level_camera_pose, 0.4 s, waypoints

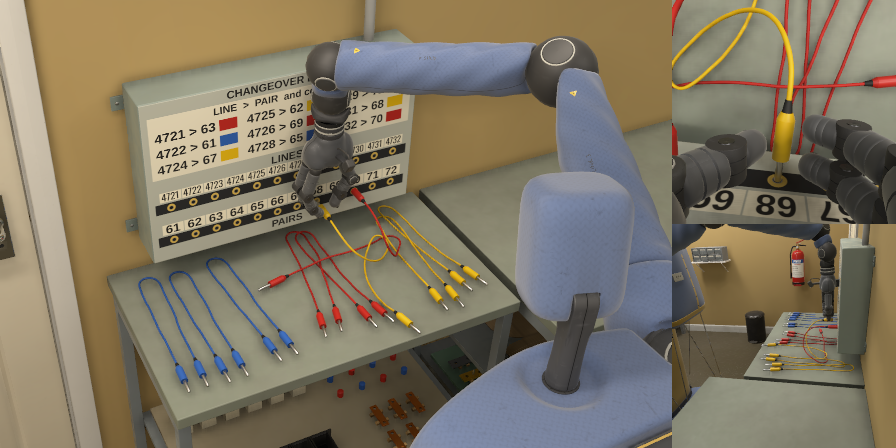R 13 1162 1631, -2 100 4, -86 0 -51, 24, tips 0 -24 177, 15 22 178, -15 22 178. Base. Camera 1312, 2 60 80, 100 -3 0
R503791658498600504414500449024t500500500i500500500m500500500 B500500500

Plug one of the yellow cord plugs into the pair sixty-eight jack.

R504791656498600504414500449024
